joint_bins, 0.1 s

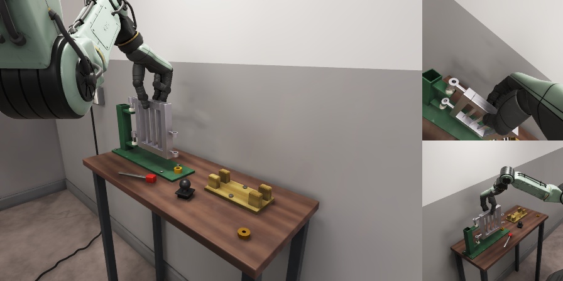R joints -43 16 103 -26 -92 40, 542 324 914, -1 -1 -100, 100 -8 -1, 16, tips 22 33 148, 32 69 150, 11 68 150, -14 52 67. Torso joints 680. Camera 58 -261 1043, 76 57 -31, 61 -79 2

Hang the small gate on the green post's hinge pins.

130 127 127 131 131 127 3 128 128 128 128 128 128 128 128 128 128 128 128 128
